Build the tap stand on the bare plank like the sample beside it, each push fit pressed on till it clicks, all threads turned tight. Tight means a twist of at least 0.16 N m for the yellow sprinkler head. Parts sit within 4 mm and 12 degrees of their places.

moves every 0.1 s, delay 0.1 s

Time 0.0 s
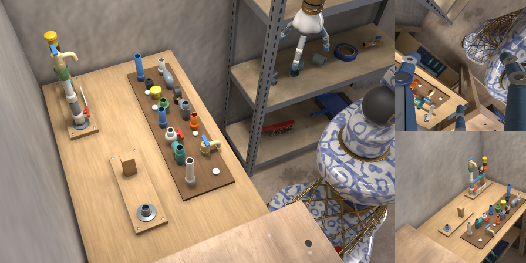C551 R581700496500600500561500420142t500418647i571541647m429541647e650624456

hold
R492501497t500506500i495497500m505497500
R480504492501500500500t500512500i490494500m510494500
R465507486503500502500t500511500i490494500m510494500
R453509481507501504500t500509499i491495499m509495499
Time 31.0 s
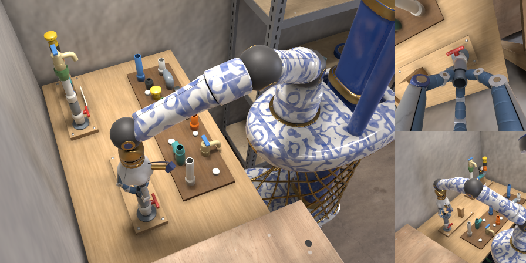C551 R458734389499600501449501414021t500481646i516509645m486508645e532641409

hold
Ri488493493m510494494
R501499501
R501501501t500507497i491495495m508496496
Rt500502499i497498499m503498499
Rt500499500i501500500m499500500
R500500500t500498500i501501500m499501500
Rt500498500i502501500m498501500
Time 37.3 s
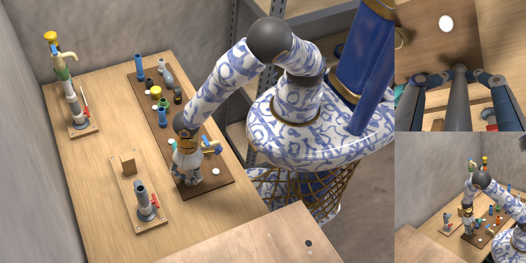C551 R491760418500600500464500407020t500480645i515509645m485509645e537629417

hold
hold
R500486500
R500471500500500501500
R501456500498499505500e531473516
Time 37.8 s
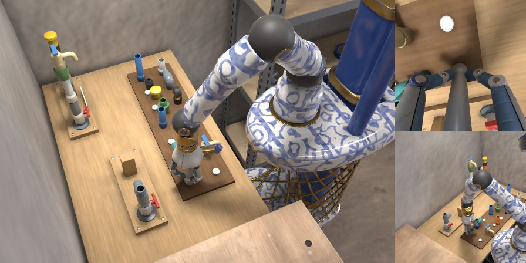C551 R491752418499600500464499407020t500480645i515509645m485508645e540626419

R501447501495496510500t500510496i488493494m511494494e540465529
R502441502492493517500t500511495i486492493m513493493
R502441502491491522500t500512495i485491492m514492493
R501447500492490521500
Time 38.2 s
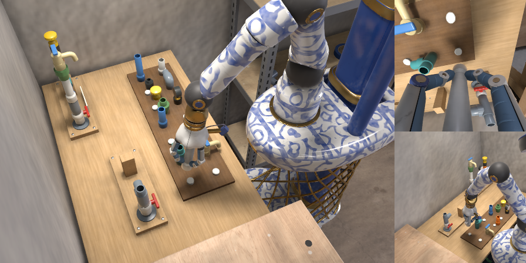C551 R491731418478597489474483405020t500481645i515509645m485509645e559610437

R499452498495491517500
R493456494498491513500m514492492
R480458484500490508500
R466463475503489503500
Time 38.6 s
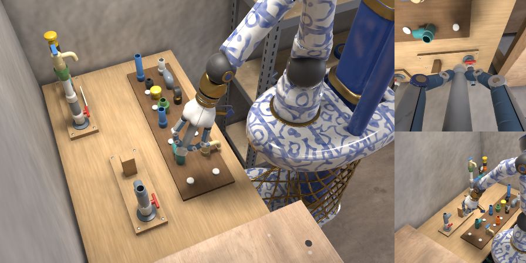C551 R487711415462590479491474404020t500481646i515509645m485508645e568605458

R456477464507488497500
R451490459510488491500
R450498458512488484500
R452502461513489480500
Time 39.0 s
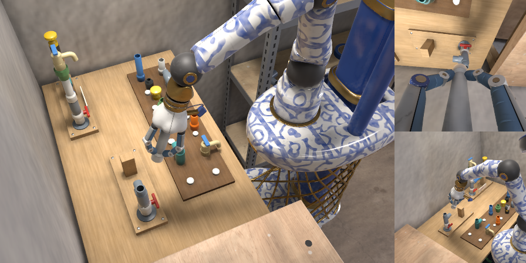C551 R468705399477596487506488401020t500481646i515509645m485508645e556614429

R456507465511491481500
R462513470509493484500e435563466
R477521482505496490500e457547480
R492526494502499496500
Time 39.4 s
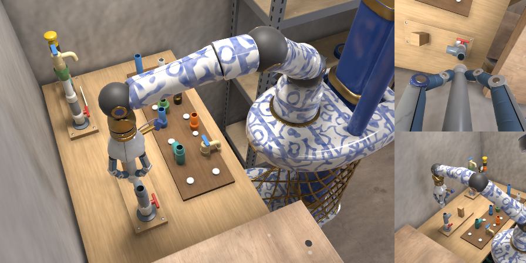C551 R454710387501600500515500401020t500481646i515509645m485508645e531638413

R499516501
R500506501
Rt500508497i491494496m509495496
hold
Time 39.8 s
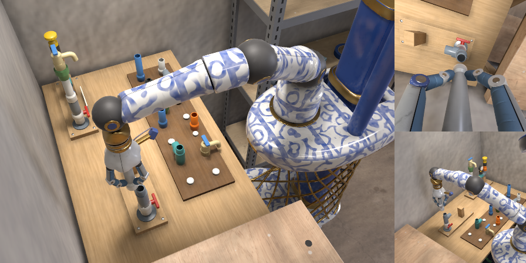C551 R454715387501600500515500401020t500480646i515509646m485509645e530640412

R501500501i490493495
R505507503
R510513505501500500500
R511516505
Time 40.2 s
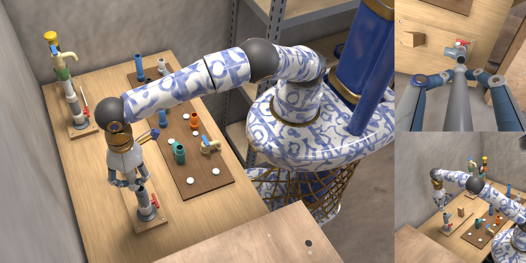C551 R457719388501600501515501401020t500480646i515509646m485509645e532638412

R508516504501500500500
R504514502
R501512501
R500513500
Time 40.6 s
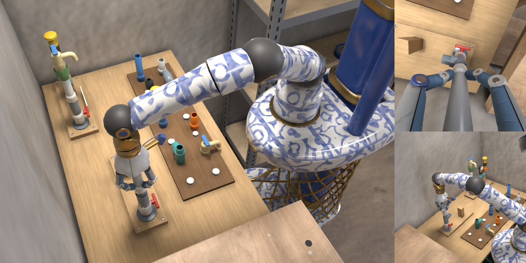C551 R458724389501600502515501401020t500480646i515508646m485509645e533638411

R500515500
R500510500
hold
Rt500510496i488493494m510494495
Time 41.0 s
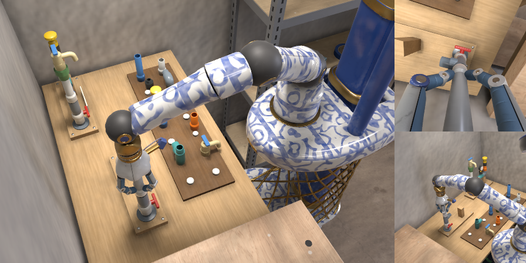C551 R458727389501600502515501401020t500481646i515508645m485509645e532639410

Rt500511495i486492493m512493494
R500503500t500515492i482490489m516490490
R501506500t500521489i475486483m523486484
R502508500t500521489m524485484
R501511500i475485483
R500515500
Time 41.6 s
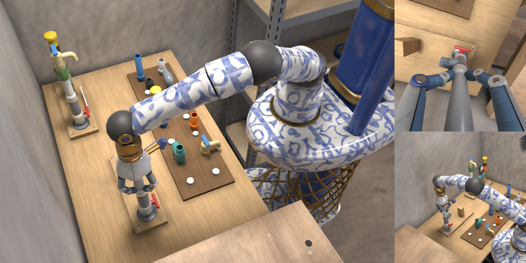C551 R459728389501600501515501401019t500481645i515508645m486508645e532639410

R500518500m524486483
R500520500
hold
hold
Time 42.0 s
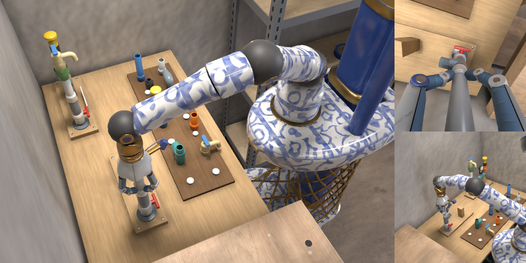C551 R459728389500600501515501401019t500481645i515508644m486508643e532639410

R499513500t500519491i476487486m522487487
R499507500t500516493i479489489m519489490
R499502500t500514494i482490491m516490492
R500498500t500512495i483491492m514491493
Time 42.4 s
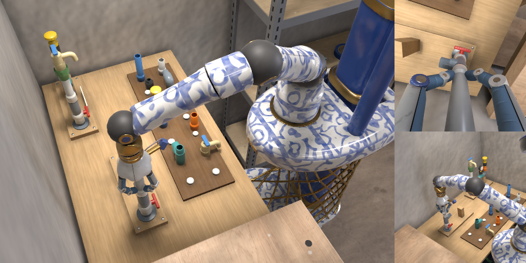C551 R459728389501600501514501401019t500481645i515508645m486509644e532639411

R500495500t500511495i485491492m513492493
R499494500t500511495i486492493m512493494
Rt500509496i488493494m511494495e502500497
Rt500510495i487493493m512493494
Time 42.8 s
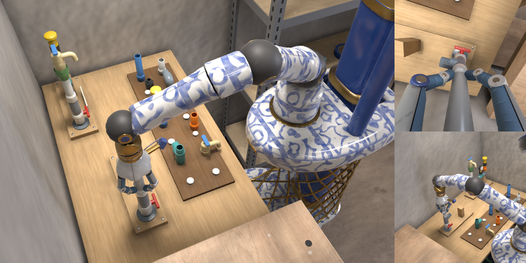C551 R459727389501600502515501401020t500480646i515509646m485509645e532639410

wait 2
R501498500t500510496i488493494m511493494
R501500500t500507497i491495495m508495495
Rt500502499i497498499m503498499
R500500501t500499500i501500500m500501500
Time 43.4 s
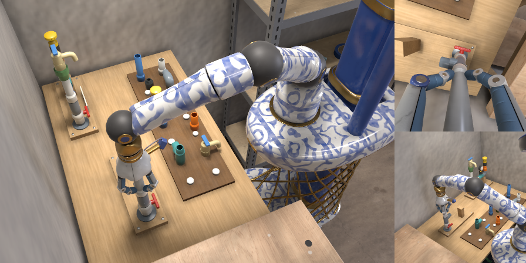C551 R459727389501600502515501401023t500479646i517509646m484509646e533639410

Rt500499500i501501500m499501500
Rt500498500i502501500m498501500
Rt500498500i502501500m498501500
Rt500494500i506503500m494503500
Rt500493500i508505500m492504500
hold
Rm495503501
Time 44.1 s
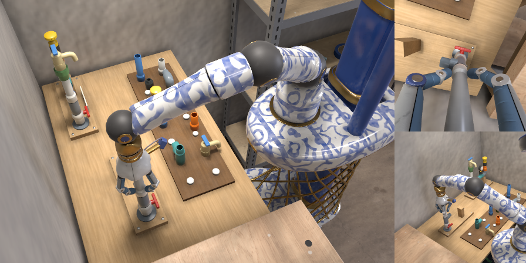C551 R459727389501600502515501401037t500472646i523513646m478513646e532639410

hold
hold
R500488500
R500474500
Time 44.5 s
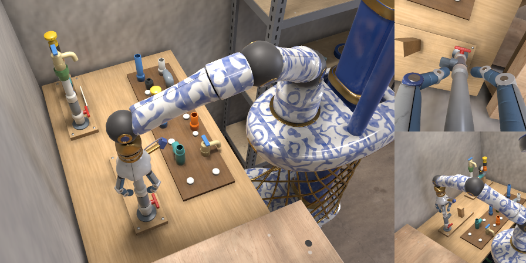C551 R459724389501600502514501401043t500471646i526515646m475515647e533639410

R500460500
R501453501
R504453508499501502500
R508461516497502506500
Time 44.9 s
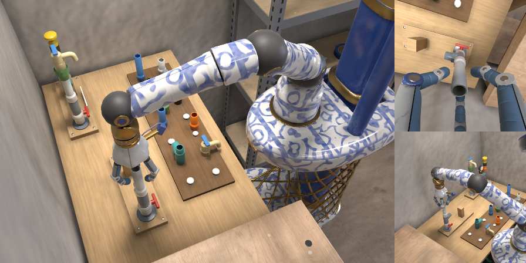C551 R459708390500600501514501401043t500471646i526515646m475515647e536632415

R513485524492506513500e540462521
R517509529488511520500
R520522533484515523500
R521528535483517523500
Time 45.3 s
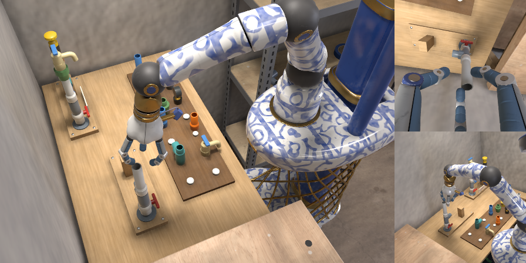C551 R465707403468593483500482402048t500471646i526515646m470521646e554615428

R521536538487520515500
R522541541491522504500m509490499
R518538541495523494500m508487498
R519533539498522487500m502496499
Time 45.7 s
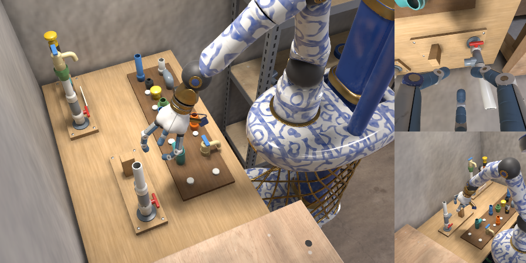C551 R474722420458589483471469410043t500470646i526515646m474515646e558609441

R516530534503520479500
R513527531507517473500e478521458
R512525529508514472500e471527458
R512526527507512475500
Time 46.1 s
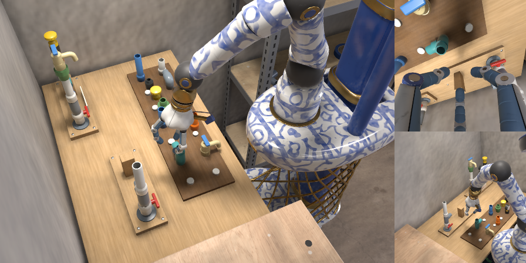C551 R481733433490599496443491418043t500470646i526515646m474514646e550616428

R508526521505507484500
R505524513503503493500
R503515506501501498500
R502506502
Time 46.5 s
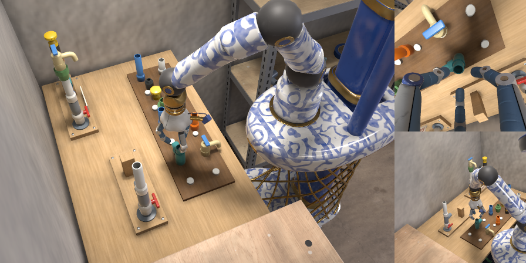C551 R483742438500600500439500421043t500470646i526515646m474514646e541623423

hold
hold
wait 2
R499510500
R499520501
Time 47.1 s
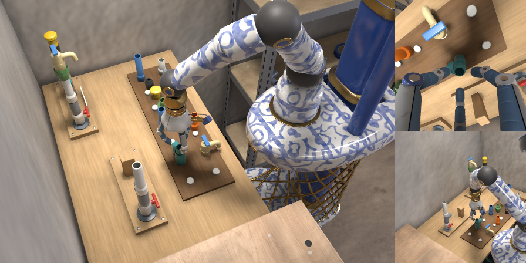C551 R483744438500600500439500421043t500470646i526515646m474514646e540624423

R499523501
R500519501
R501511500
hold
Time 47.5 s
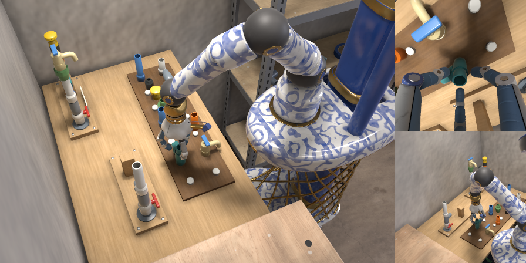C551 R483751438500600500439500421043t500470646i526515646m474514646e535628422

hold
Rt500502500i499499500m502500500
Rt500508500i494496500m506497500
Rt500511500i491495500m510495500
Rt500505500i496498500m504498500
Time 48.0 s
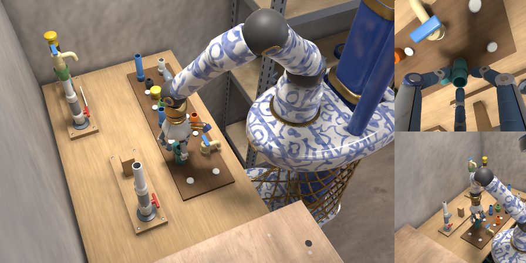C551 R483751438500600500439500421032t500477646i521512646m479512646e535628422

Rt500504498i495497498m505497498
Rt500509496i488493495m511494495
Rt500514494i482490491m517490491
Rt500510496i487492494m512493494
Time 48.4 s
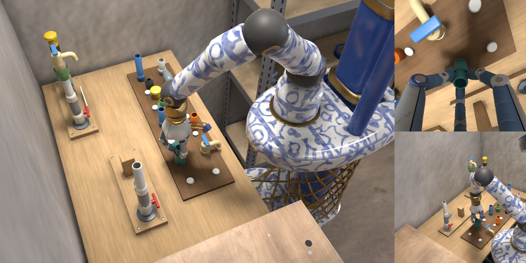C551 R483751438500600500439500421021t500482645i516510645m484509644e535628422

hold
Rt500509496m512494494
Rt500510496
Rm513493494
Ri487492493
R500498500i487491493
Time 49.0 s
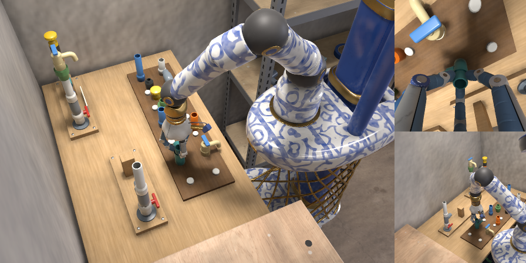C551 R483751438500600500439500421020t500482645i516510645m484509645e535628422

R500488500t500511495m513493493
R499476502499501501500e515489503
R496469510498505507500
R494468518496510515500
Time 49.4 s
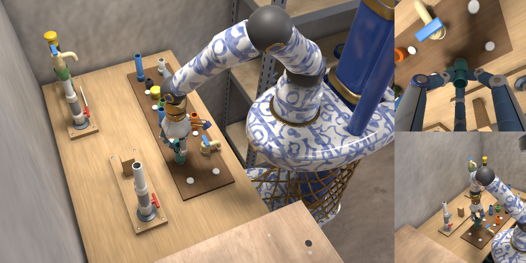C551 R482743439496600499437497423020t500482645i516509645m484509645e540623424

R492473525494516522500
R491479528493520525500
R489482532493525521500
R487482537493528514500
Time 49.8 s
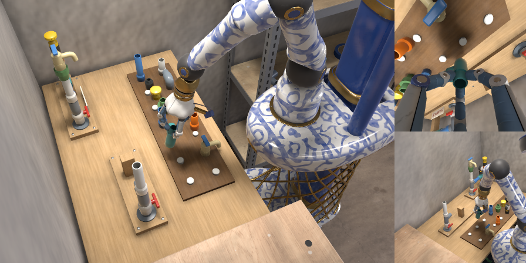C551 R478734449467594495426471440020t500482645i516509645m485509645e550611442

R484482539493530505500
R482482539492530497500
R482483535493528486500e475519462
R483485533495525478500e458531457
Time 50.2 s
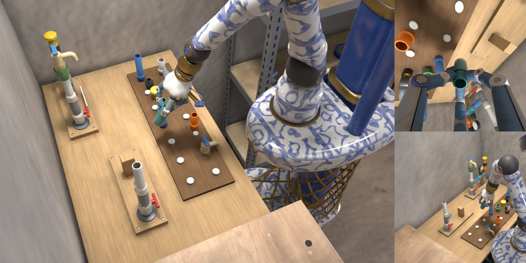C551 R471725467466594500407466484020t500482645i516509645m485509645e547613439

R484486531497521474500e448537470
R486489531497518476500e446537491
R490497526497511483500
R493504518498505491500
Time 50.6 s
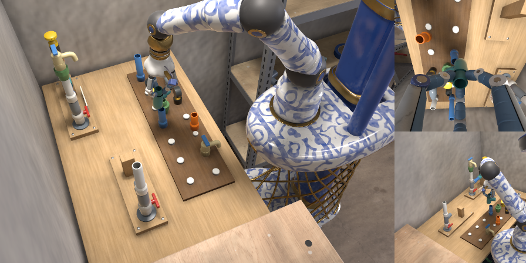C551 R465721479498600500400498510020t500482645i516509645m485509645e527627432

R496505509
hold
hold
hold
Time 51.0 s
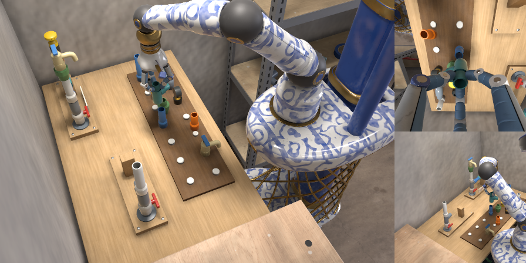C551 R465723481500600500401500511020t500482645i516509645m485509645e523629434

R503506496501495500500
R506512492502490500500
R506514491501491500500
R505513494501494500500
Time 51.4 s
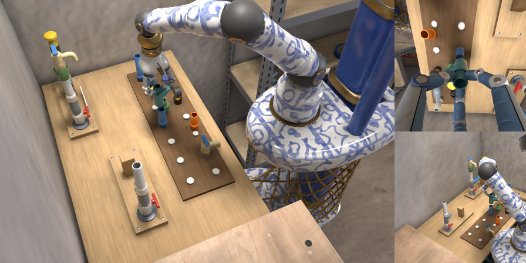C551 R466727479500600501400500501020t500482645i516509645m485509645e524629433

R502513498
R501512499
R500513500
R500515500i487490493m514492493
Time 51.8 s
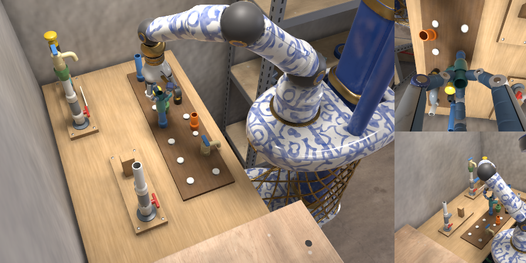C551 R467731478500600502400500499020t500482645i516509645m485509645e523631432

R500510500
hold
hold
R500505500t500518491i479487487m520489488
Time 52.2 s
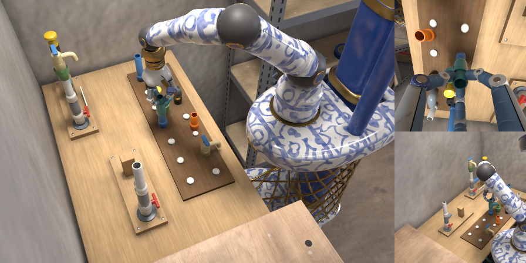C551 R467735478500600502400500499020t500482645i516509645m485508645e522632432

R500510500t500520489i477485484m523487485
R500513500i476485484e493508498
R500516500i475487484m523487484
R500518500m523487485
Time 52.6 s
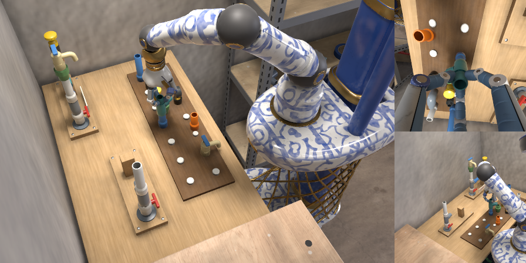C551 R467736478500600502400500499019t500482645i516508644m486508644e521633432

R500520500i476487486
hold
hold
R500513500t500518491i478489489m520489489
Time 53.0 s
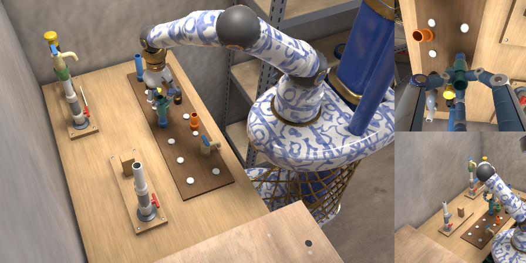C551 R467736478499600502400499499019t500482644i516508642m486508642e521633432

R500507500t500515493i481491492m517490492
R500502500500500499500t500513494i484492493m515492493
R500498500t500512495i485493494m513493494
R500494500t500511496i486493495m512493495
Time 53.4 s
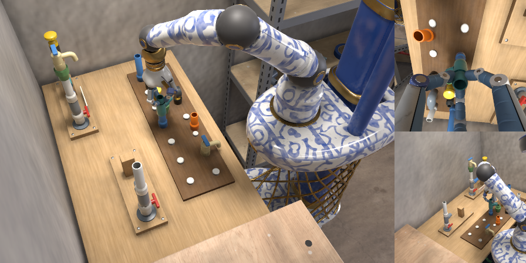C551 R467735478500600502400500499020t500482645i516509644m485508644e521632432

R500492500i487493494m511494495
R500493500t500510496i488493494
R500497500
Rt500509496
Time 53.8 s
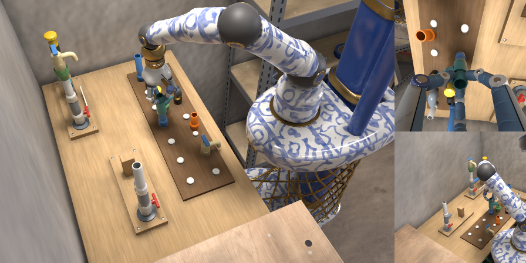C551 R467733478500600502400500499020t500481646i516509645m484508644e522631432

Ri489493495m511495495
R500500500
R500504500
R500507500t500507497i492495496m508496496
R500506500t500502499i497498499m503499499
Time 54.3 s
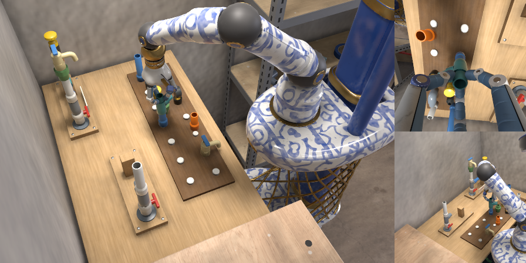C551 R467735478500600502400500499020t500481646i516509645m484508644e522632432

Rt500499500i501500500m499500500
Rt500499500i501501500m499501500
Rt500498500i502501500m498501500
Rt500498500i502501500m498501500
Rt500494500i505503500m495503500
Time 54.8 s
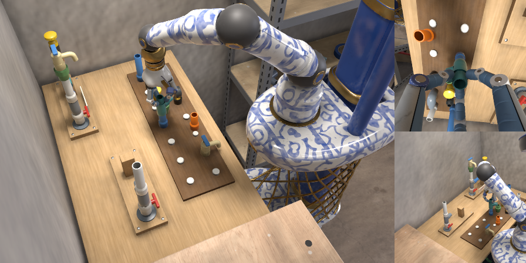C551 R467735478500600502400500499026t500478646i518510645m482509645e521632432

Rt500492500i507504501m493504501
Ri506504501m494504501
Ri504503501m496503502
Rm497502501
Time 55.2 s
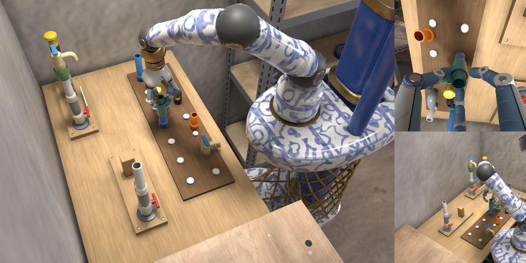C551 R467735478500600502400500499042t500471646i525515646m474514646e521632432

hold
Ri501501500m499501500
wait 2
R500486500t500499500i501500500m499501500e505497498
R500473502500499501500
R502468511502495509500i501500500
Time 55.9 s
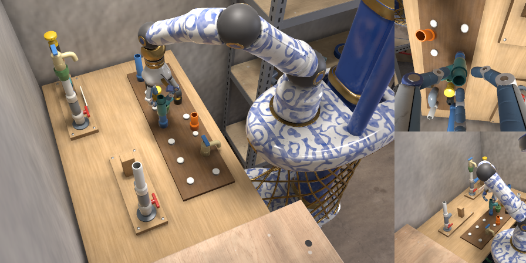C551 R467730478500600502400500498045t500470646i526515646m474515646e524630432

R503472524505490517500
R505483536509484523500
R506494544513481525500
R507499551516479518500
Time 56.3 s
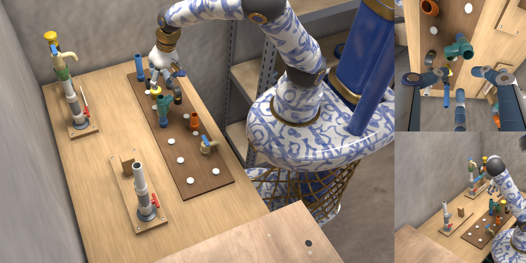C551 R468722494466593511409470472045t500470646i527515646m473515646e538616444

R507500557518477509500
R505503559517476498500e490501530
R503506559513477490500e473512521
R501517549504477482500e454526518
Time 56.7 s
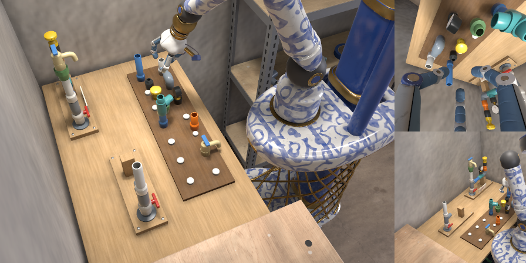C551 R470724519466592518423484438045t500470646i527515646m473515646e536615458

R500529538497478475500e443539522
R500540522492482474500e444546524
R500545509490486478500e452547524
R500541502493492486500
